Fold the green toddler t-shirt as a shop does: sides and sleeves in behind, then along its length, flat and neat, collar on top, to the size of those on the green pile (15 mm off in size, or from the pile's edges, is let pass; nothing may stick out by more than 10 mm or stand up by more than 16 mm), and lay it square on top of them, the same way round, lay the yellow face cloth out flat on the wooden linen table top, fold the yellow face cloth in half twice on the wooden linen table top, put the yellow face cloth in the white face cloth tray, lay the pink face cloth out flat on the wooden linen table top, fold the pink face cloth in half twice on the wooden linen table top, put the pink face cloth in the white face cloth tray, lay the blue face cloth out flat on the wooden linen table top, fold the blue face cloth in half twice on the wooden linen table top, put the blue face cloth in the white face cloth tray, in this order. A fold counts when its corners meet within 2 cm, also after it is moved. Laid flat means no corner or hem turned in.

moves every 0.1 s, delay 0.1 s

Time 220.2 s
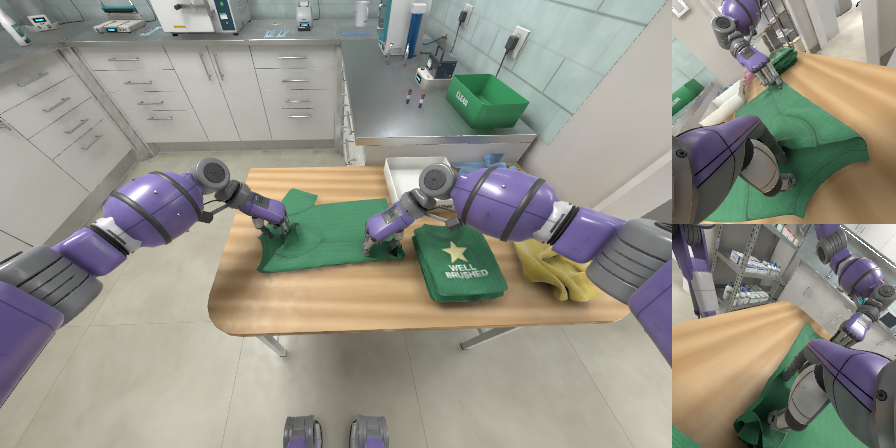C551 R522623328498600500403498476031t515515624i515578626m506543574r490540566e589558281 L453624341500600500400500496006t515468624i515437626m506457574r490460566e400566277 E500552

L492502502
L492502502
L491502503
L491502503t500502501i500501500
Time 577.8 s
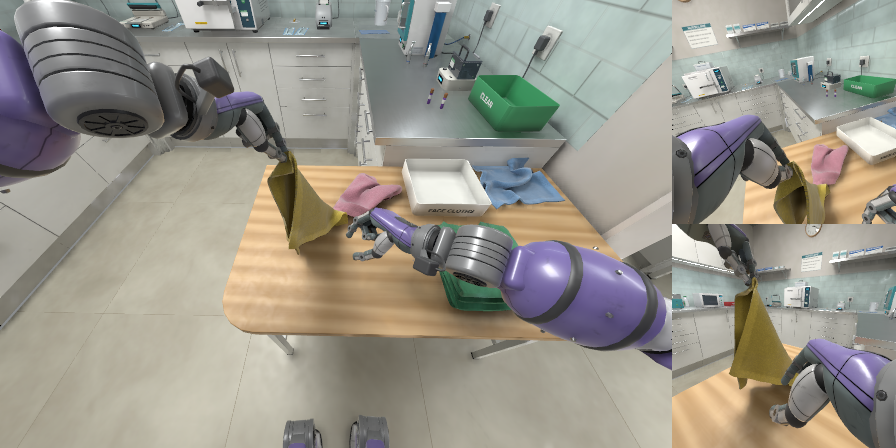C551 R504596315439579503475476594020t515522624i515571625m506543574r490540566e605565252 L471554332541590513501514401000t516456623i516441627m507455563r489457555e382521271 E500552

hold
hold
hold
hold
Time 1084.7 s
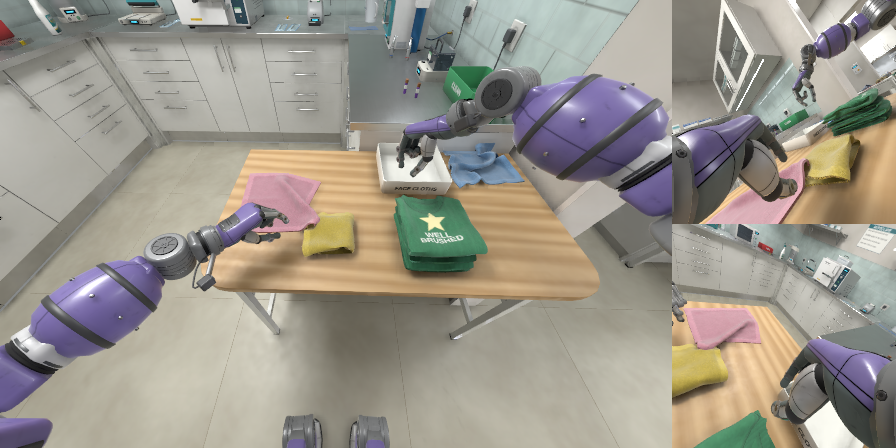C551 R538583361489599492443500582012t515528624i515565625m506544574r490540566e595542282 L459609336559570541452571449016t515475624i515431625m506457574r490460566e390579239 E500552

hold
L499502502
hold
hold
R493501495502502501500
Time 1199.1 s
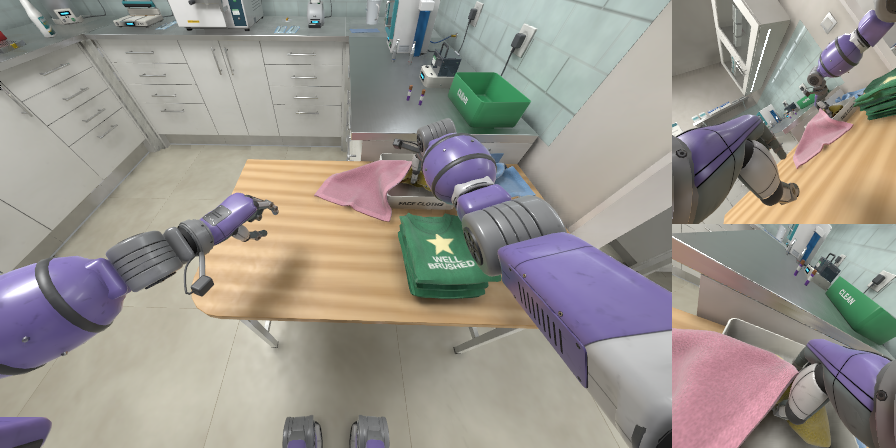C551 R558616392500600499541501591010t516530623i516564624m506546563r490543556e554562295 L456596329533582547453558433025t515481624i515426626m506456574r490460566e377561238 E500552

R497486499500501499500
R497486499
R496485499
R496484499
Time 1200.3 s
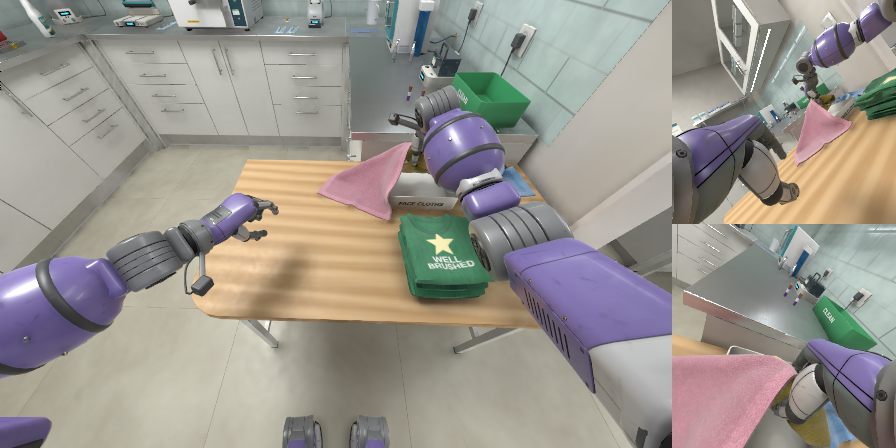C551 R553598391502600504543496590009t515530623i515564624m506546563r490543556e557564294 L456596330533582547453558433025t515481624i515426626m506456574r490460566e377561238 E500552

R494488499502501499500i501493499
R494489498
R494491498501500499500i501492498
R495492499502500499500t500509498
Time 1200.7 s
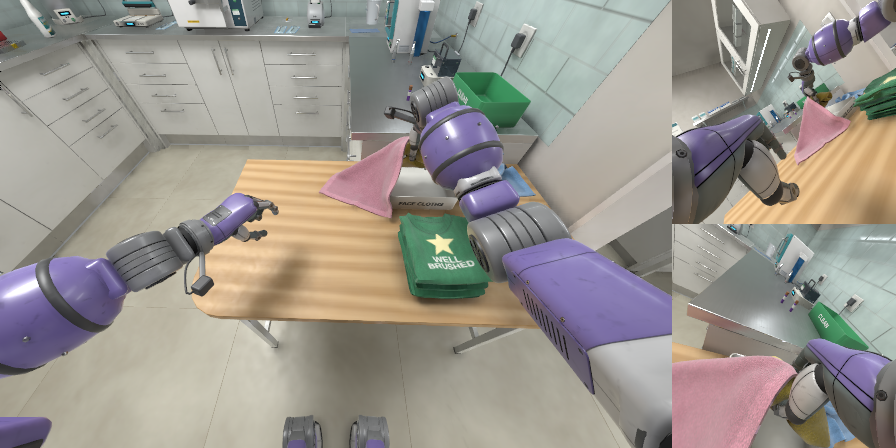C551 R550592390504600506544493590009t515530623i515563625m506545563r490543556e556564294 L456596330533582547453558433025t515481624i515426626m506456574r490460566e377561238 E500552

R496493499
R498496499t501509498
hold
Ri501492498
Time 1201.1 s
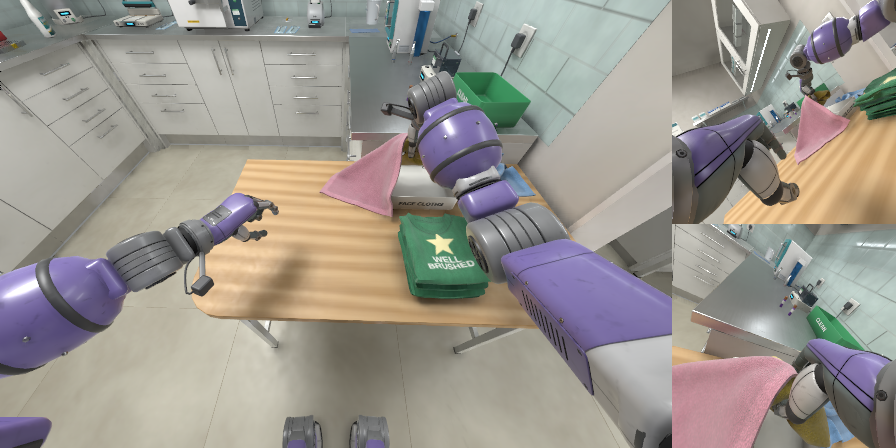C551 R549590390505600508544491589008t515531623i515563624m506545563r490543556e556564294 L456596330533582547453558433025t515481624i515426626m506456574r490460566e377561238 E500552

hold
hold
hold
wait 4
R497495499501501500500
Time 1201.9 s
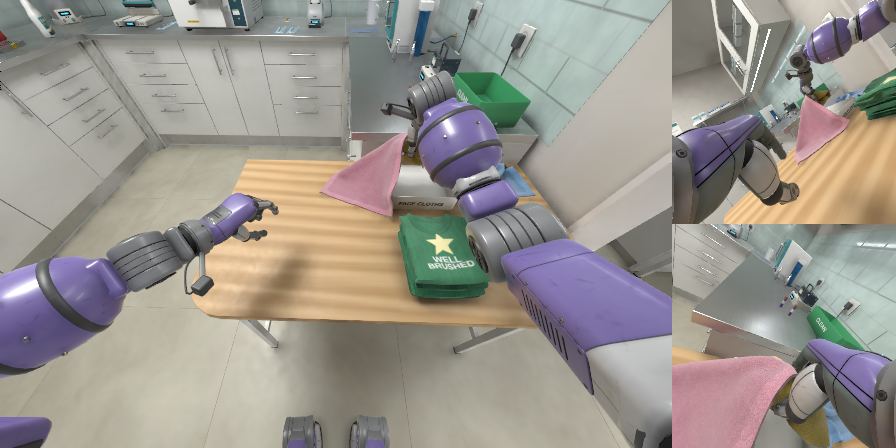C551 R549590390504600508544491589008t515531623i515563624m506545563r490543556e556564294 L456596330533582547453558433025t515481624i515426626m506456574r490460566e377561238 E500552

R494490499503501499500
R491486498504501498500
R491485498503501498500
R490483498503501498500
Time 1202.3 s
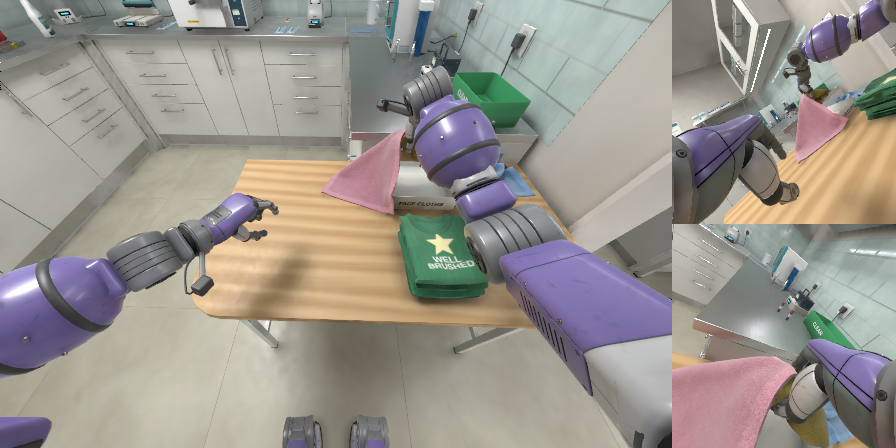C551 R546585389506599512545487588008t515531623i515563625m506545563r490543556e555564293 L456596330533582547453558433025t515481624i515426626m506456574r490460566e377561238 E500552

R489482497504501498500
R487481496505501498500
R485481495505501498500
R484480496505501497500
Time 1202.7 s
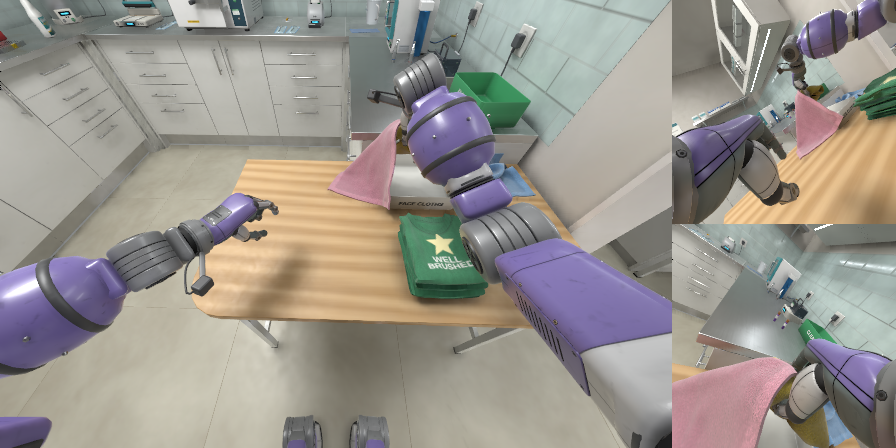C551 R541578388509598518546480587008t515531623i515563625m506545563r490543556e553565294 L456596330533582547453558433025t515481624i515426626m506456574r490460566e377561238 E500552

R483480495506502497500
R482480494506502497500
R481479493506501497500
R479479493505501497500
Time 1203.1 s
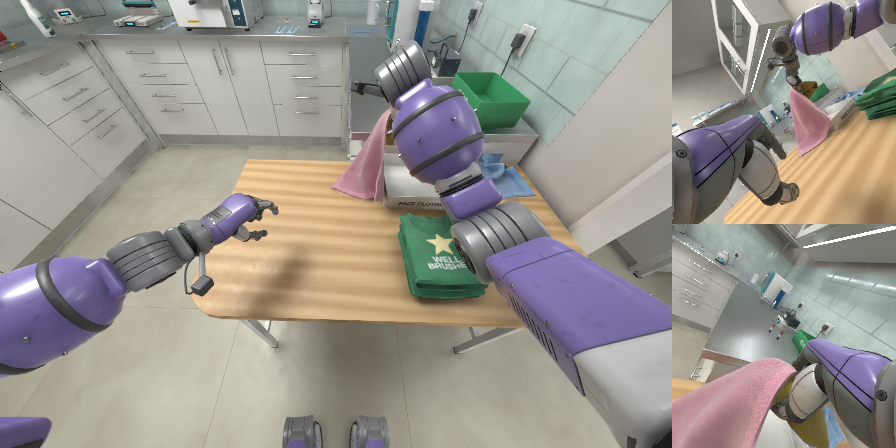C551 R535571386513596524546472584008t515531623i515563624m506545563r490543556e551565294 L456596330533582547453558433025t515481624i515426626m506456574r490460566e377561238 E500552

R478479492505501497500e492496503
R478481491506501497500e492496503
R477481490506501497500
R476482490506501497500
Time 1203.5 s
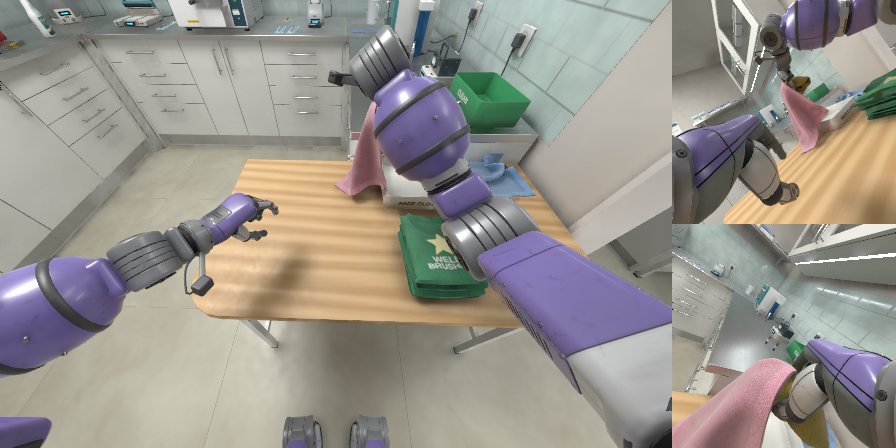C551 R526562383518593532546464581008t515531623i515563624m506545563r490543556e547563295 L456596330533582547453558433025t515481624i515426626m506456574r490460566e377562238 E500552

R476484490506501496500
R476486490505501497500
R477487491504501497500
R477488491504500497500
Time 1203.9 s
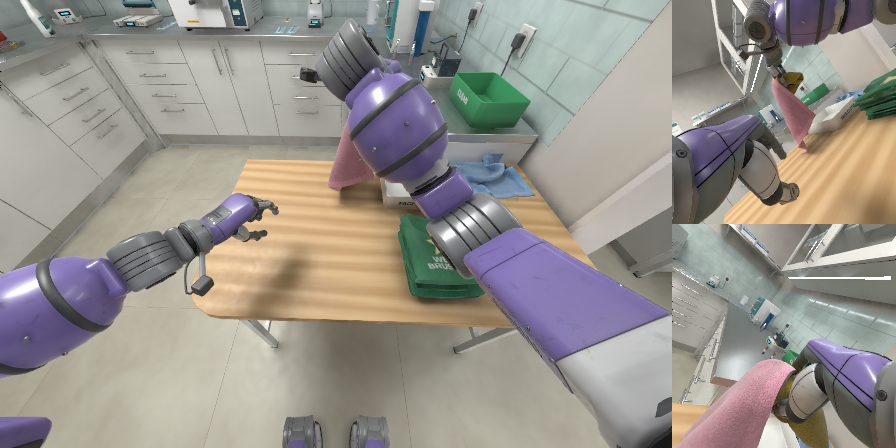C551 R515555379523589539545455577007t515531623i515563624m506546563r490543556e540562296 L456596330533582547453558433025t515481624i515426626m506456574r490460566e377561238 E500552

R477489491504500498500
R477491490504500498500
R478491491503500498500e492492504
R479492492503500498500e497488506
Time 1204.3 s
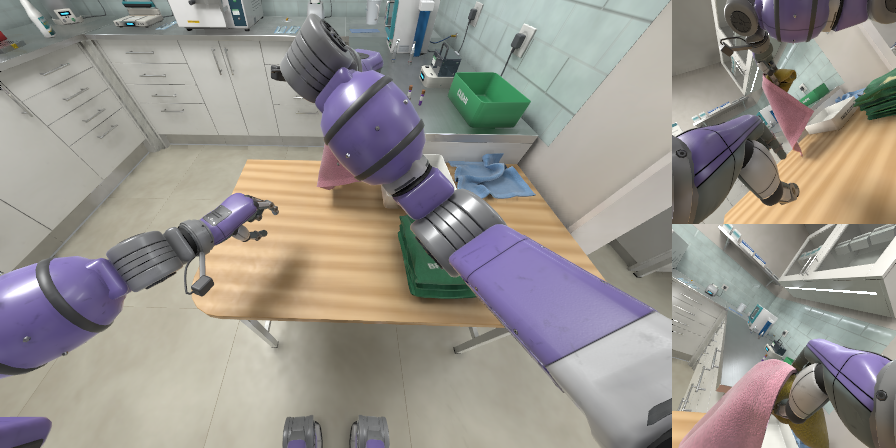C551 R507551376525587543544450575007t515532623i515562624m506546563r490543556e536561296 L456596330533582547453558433025t515481624i515426626m506456574r490460566e377561238 E500552

R480493492503500498500e498486506
R481494492503500498500e497487505
R482495493503500499500i501492498e497487504
R485496494502500499500e496489504
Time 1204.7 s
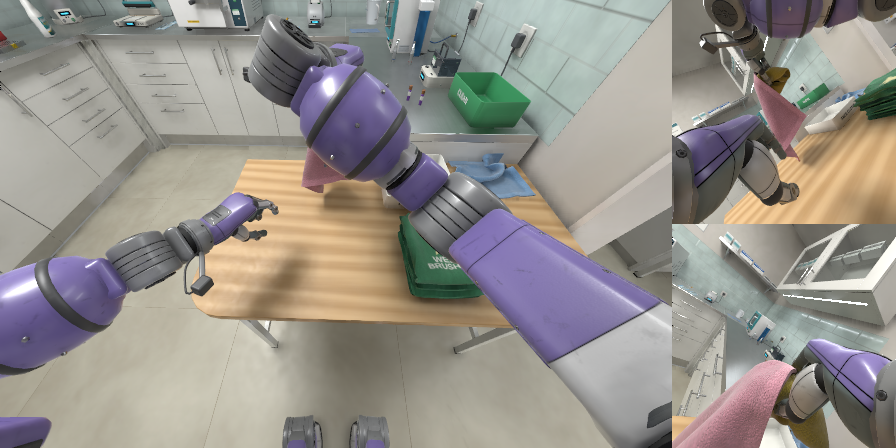C551 R499548372527584547542446573007t515532623i515562624m506546563r490543556e534556298 L456596329533582547453558433025t515481624i515426626m506456574r490460566e377561238 E500552

R487497495502500499500e496491503
R493500497
Rt501509498
hold
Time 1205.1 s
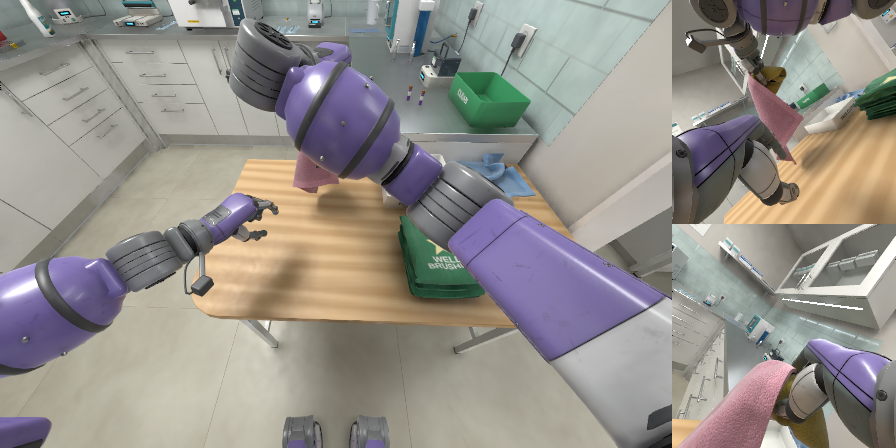C551 R495547371528583549542444571007t515532623i515562625m506546563r490543556e533552299 L456596329533582547453558433025t515481624i515426626m506456574r490460566e377561238 E500552

hold
hold
R500499500
hold
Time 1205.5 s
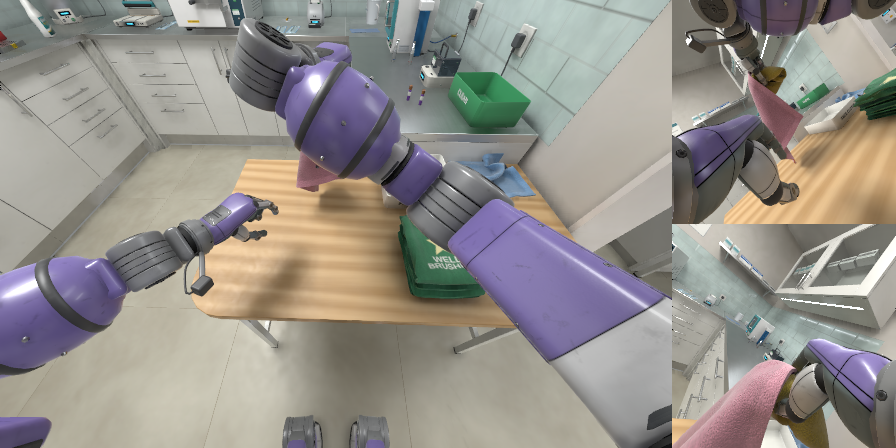C551 R495547371528583548542444571007t515532623i515562625m506546563r490543556e533552299 L456596329533582547453558433025t515481624i515426626m506456574r490460566e377561238 E500552

hold
hold
hold
hold
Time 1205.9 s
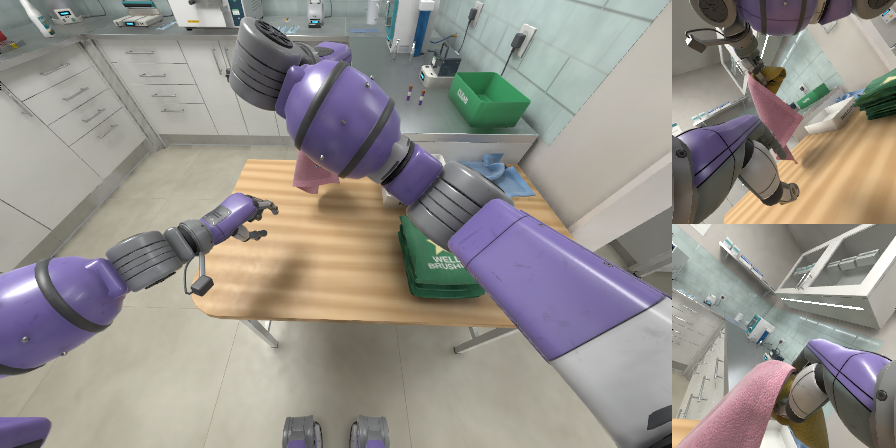C551 R495547371528583548542444571007t515532623i515562625m506546563r490543556e533552300 L456596329533582547453558433025t515481624i515426626m506456574r490460566e377561238 E500552

hold
hold
hold
hold
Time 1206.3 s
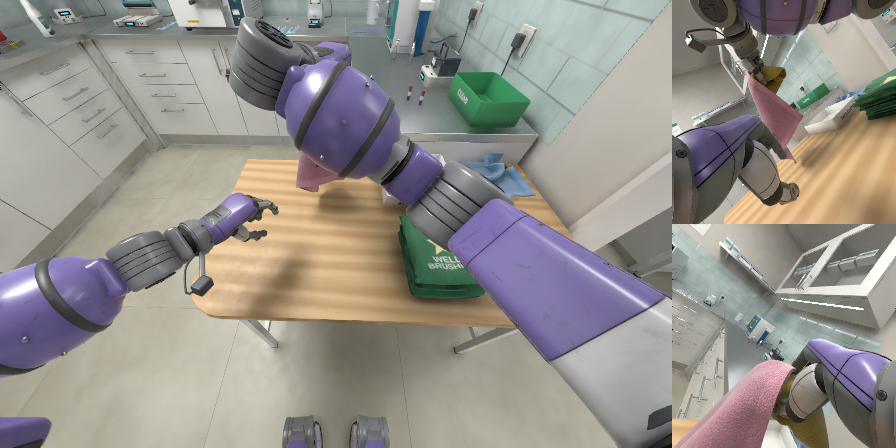C551 R495547371528583548542444571007t515532623i515562625m506546563r490543556e533552300 L456596329533582547453558433025t515481624i515426626m506456574r490460566e377561238 E500552

hold
hold
hold
hold
